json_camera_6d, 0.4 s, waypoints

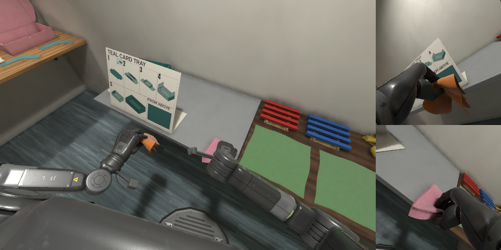R 132 139 654, 3 55 83, 40 -77 50, 25, tips 15 27 125, 21 67 125, 4 66 125, -12 67 121, -28 69 109. L -181 57 623, 25 -10 96, -24 96 16, 4, tips 14 -35 125, 21 -54 127, 3 -54 127, -13 -48 122, -28 -49 110. Base. Head 14 52. Camera 1432, 0 -61 -79
{"right": {"position": [0.132, 0.139, 0.654], "rotation": [-0.914, -0.323, 0.246, 0.405, -0.768, 0.496], "gripper": 0.025, "thumb": [0.015, 0.027, 0.125], "index": [0.021, 0.067, 0.125], "middle": [0.004, 0.066, 0.125], "ring": [-0.012, 0.067, 0.121], "little": [-0.028, 0.069, 0.109]}, "left": {"position": [-0.181, 0.057, 0.623], "rotation": [0.938, 0.273, -0.214, -0.242, 0.957, 0.159], "gripper": 0.004, "thumb": [0.014, -0.035, 0.125], "index": [0.021, -0.054, 0.127], "middle": [0.003, -0.054, 0.127], "ring": [-0.013, -0.048, 0.122], "little": [-0.028, -0.049, 0.110]}, "base": [0.000, 0.000, 0.000], "head": [0.245, 0.909]}

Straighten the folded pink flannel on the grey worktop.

{"right": {"position": [0.130, 0.143, 0.651], "rotation": [-0.914, -0.321, 0.247, 0.405, -0.750, 0.523], "gripper": 0.042, "thumb": [0.015, 0.021, 0.124], "index": [0.021, 0.078, 0.125], "middle": [0.003, 0.078, 0.125], "ring": [-0.012, 0.075, 0.122], "little": [-0.028, 0.075, 0.109]}, "left": {"position": [-0.181, 0.056, 0.623], "rotation": [0.938, 0.272, -0.214, -0.242, 0.958, 0.157], "gripper": 0.000, "thumb": [0.020, -0.074, 0.106], "index": [0.019, -0.031, 0.116], "middle": [0.005, -0.041, 0.120], "ring": [-0.013, -0.047, 0.121], "little": [-0.028, -0.049, 0.110]}, "base": [0.000, 0.000, 0.000], "head": [0.246, 0.909]}
